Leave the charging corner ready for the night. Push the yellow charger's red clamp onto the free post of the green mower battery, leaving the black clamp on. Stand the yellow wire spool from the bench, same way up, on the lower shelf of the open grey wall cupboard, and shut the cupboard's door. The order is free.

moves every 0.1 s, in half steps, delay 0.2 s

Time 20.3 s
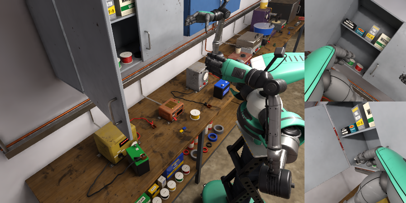C537 R556594544454536419413463533096t515488623i521606624m504606625r487607622l472604602e600670590 L563594437493517598596528502096t515512623i521394624m504394625r487393622l472396602e594670353

hold
R500494500 L500494500
R500480500e482482490 L500482500e497484503
R501470499e475472486 L500470500e496472504
R500468500e479470490 L500468500e497470503
R499482501e486482494 L500482500e500482500
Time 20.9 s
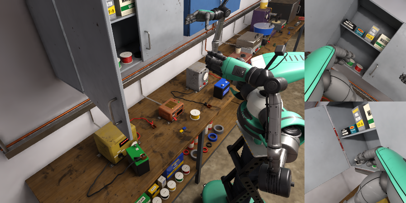C537 R556591544454536419413463533096t515488623i521606624m504606625r487607622l472604602e598669588 L563591437493517598596528502096t515512623i521394624m504394625r487393622l472396602e593669354

R500494500e490494496 L500494500
Re494502497
hold
hold
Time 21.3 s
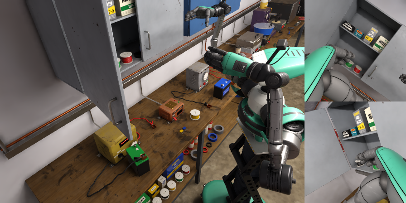C537 R556588544454536419413463533096t515488623i521606624m504606625r487607622l472604602e595664587 L563587437493517598596528502096t515512623i521394624m504394625r487393622l472396602e593664354

hold
hold
Ri501500500r500492501l500499501
Ri502500500m501500500r500462496l502480507
Rm502500500r502437471l505448499
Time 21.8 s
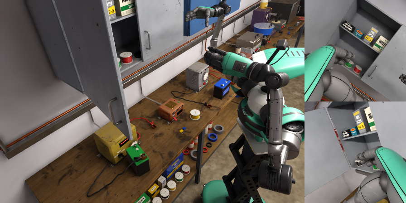C537 R556588544454536419413463533096t515488623i521606624m504606625r487607622l472604602e595665586 L563587437493517598596528502096t515512623i521394624m504394625r487393622l472396602e593665354

Ri502500500m502500500r502445450l507437472
Rr502471451l505457452
Rr501494471
Rl501499483
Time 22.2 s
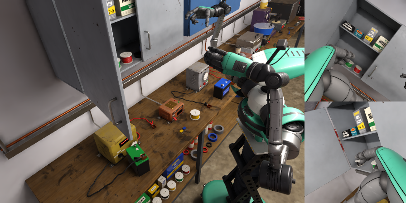C537 R556588544454536419413463533096t515488623i523605624m506606625r489541585l478544591e595665586 L563587437493517598596528502096t515512623i521394624m504394625r487393622l472396602e593665354

Rr501501497l501500498
Rl501500498 Lt505497501i500497499m500499500
Rr500501499l500500498 Lt534476501i501487494m500492499r500497499
Lt557446489i503478488m500478495r499488496l498496497
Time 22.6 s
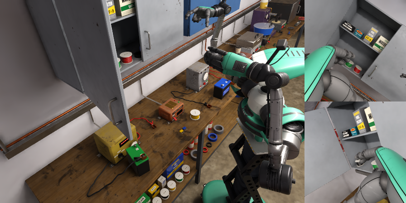C537 R556588544454536419413463533096t515488623i524605624m506606625r490540567l479538563e595665586 L563587437493517598596528502096t515512623i521394624m504394625r487393622l472396602e593665354

Rl500500499 Lt554419469i505468477m500465486r497475488l494493495
Lt517411453i505474479m500468483r496472484l491487489
Lt486432460i503485486m500479486r497480486l490484486
Rl500501499 Li501494493m501489491r498489491l493488489
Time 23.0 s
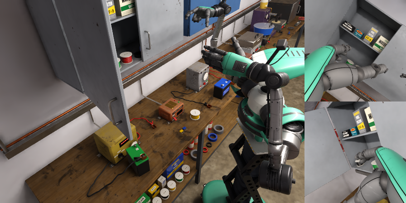C537 R556588544454536419413463533096t515488623i524605624m506606625r490540566l479538561e595665586 L563587437493517598596528502068t578450606i525369610m504365617r486375614l469393601e593665354

Lt490487491i500496496m501494495r499493493
Lt493495498m500495495r499494493l499497497
R497510503504498499500 Lt496498500l500500499
R490530507513498499500 Lt496498500i501497496m500498498
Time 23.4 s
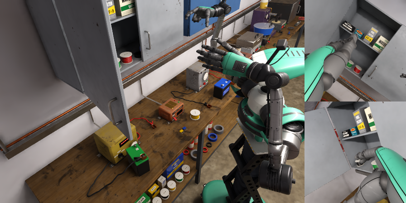C537 R556588544454536419413463533096t515488623i524605624m506606625r490541566l478539560e595665586 L563587437493517598596528502029t560398575i526360601m505349605r483358601l461380589e593665354

R483554514523496497500
R476576521530494496500 Lt500500499i501496495l499496495
R473590524534494495500 Lt501500500i500496496
R472594522537494495500 Lt499500500
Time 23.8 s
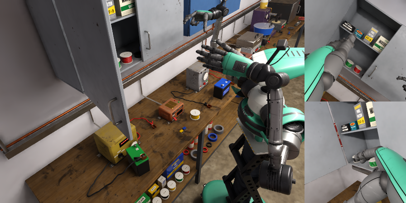C537 R553597546456547423412461526096t515488623i524605624m506606625r490541566l478539560e596668588 L563587437493517598596528502029t556396575i527359600m504346602r483355597l461382591e593665354

R473596521538494493500 Li500498498
R474598522537496492500 Li500501501
R474598522535498490500e517544503
R473598521537498489500e525540506 Li500500499
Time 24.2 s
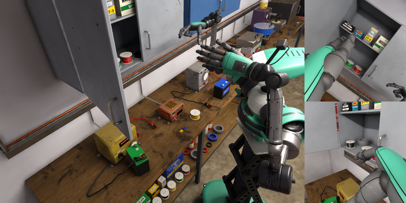C537 R548619552462567437409460512096t515488623i524605624m506606625r490541566l478539560e599679590 L563587437493517598596528502031t555396574i527354595m504346602r483355597l461380588e593665354

R476598521537498489500e532538507 Li500499498
R477598520535500490500e528540503 Lt501500500
R477600520535502490500e524542499 Li500498497
R477600520534502489500e527538499
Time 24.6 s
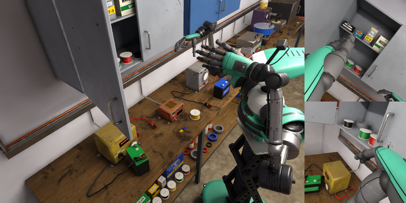C537 R542642557468584456406465500096t515488623i524605624m506606625r490541566l478539560e604689590 L563587437494517598596528502029t555396574i526358599m504346602r483355597l461379588e593665354

R477600520533504487500e528538497 Li500497497
R477600520533504487500e525540494
R477602520533506487500 Li501497497
R480602520533506487500 Li501498497
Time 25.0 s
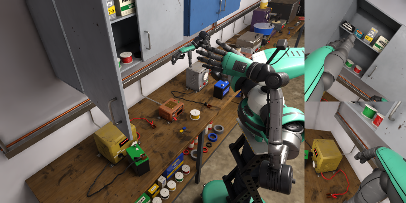C537 R538664562475595479404473495096t515488623i524605624m506606625r490541566l478539560e609698590 L563587437494517598596528502030t556396575i526358599m504346602r483355597l461379588e593665354

R480602520533508487500
R480604520531508489500
R482604518531510489500 Li500499498
R483604517533510487500 Li500499498
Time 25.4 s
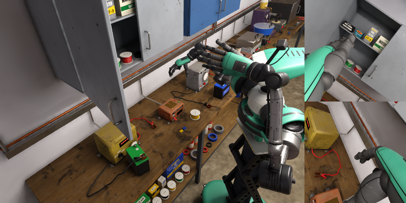C537 R533687568484599503401484494096t515488623i524605624m506606625r490541566l478539560e615707587 L563587437493517598596528502030t556396575i527357598m504346602r483355597l461379588e593665354

R487606515533510487500 Li500499498
R493606513534510489500
R499606510535510490500
R506604506535510490500e527512496
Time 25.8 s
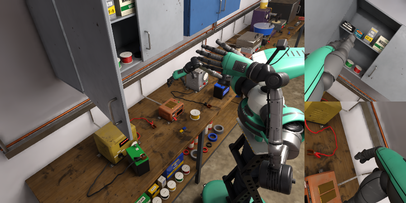C537 R531711573494596528400494499096t515488623i524605624m506606625r490541566l478539560e622712586 L563587437493517598596528502029t556396575i527359600m504346602r483355597l461379588e593665354

R514602503534510492500e524512493
R520600500535508493500
R530596496537506495500
R540594492537506495500
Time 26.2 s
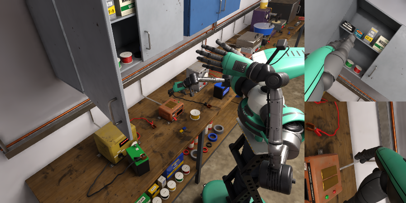C537 R533733575503585552400501506096t515488623i524605624m506606625r490541566l478539560e628714585 L563587437493517598596528502029t556396575i527359600m504346602r483355597l461379588e593665354

R551588486537506495500
R561582482537504495500
R569576476537502497500
R578570474537502497500
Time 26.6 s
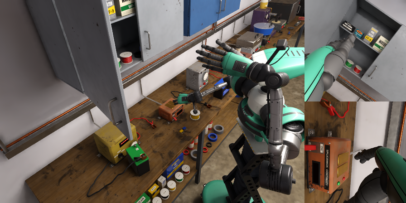C537 R543752573509568573401503510096t515488623i524605624m506606625r490541566l478539560e632716584 L563587437493517598596528502029t556396575i527359600m504346602r483355597l461379588e593665354

R579558472534502497500
R574544472528500500500
R558530476523500500500
R543522483516500499500e509510492
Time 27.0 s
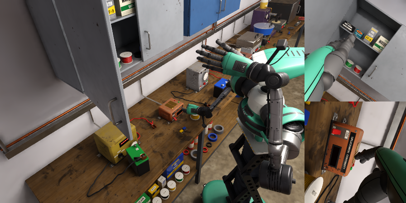C537 R560766568511547588401501512096t515488623i524605624m506606625r490541566l478539560e637720580 L563587437493517598596528502029t556396575i527359600m504346602r483355597l461379588e593665354

R527512490508500500500
R511504497
hold
hold
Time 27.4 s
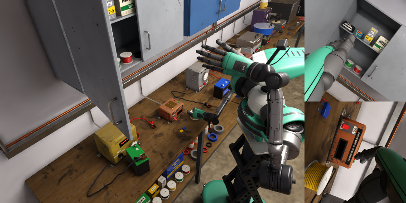C537 R568769565510538592401499511096t515488623i524605624m506606625r490541566l478539560e640723578 L563587437493517598596528502029t556396575i527359600m504346602r483355597l461379588e593665354

hold
R500516503510498499500
R503536509520494497500
R503550514525492497500
R503556520528492497500
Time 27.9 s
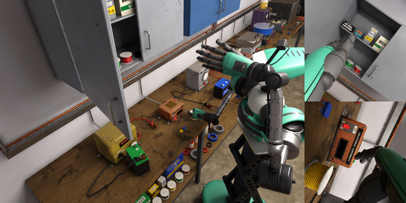C537 R568770565510535593401500511096t515488623i524605624m506606625r490541566l478539560e640723577 L563587437493517598596528502029t556396575i527359600m504346602r483355597l461379588e593665354

R503556525528492497500
R505554531525492497500
R504548535518494499500
R503540537514496500500
